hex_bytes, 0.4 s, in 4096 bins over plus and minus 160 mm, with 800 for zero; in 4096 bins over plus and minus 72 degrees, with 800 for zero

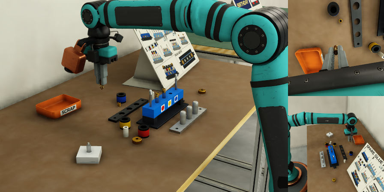R -149 463 1246, 0 100 0, 85 0 -53, 10. Camera 573, 0 39 92, 100 1 0

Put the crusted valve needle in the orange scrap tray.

58E41C895800800800FFF
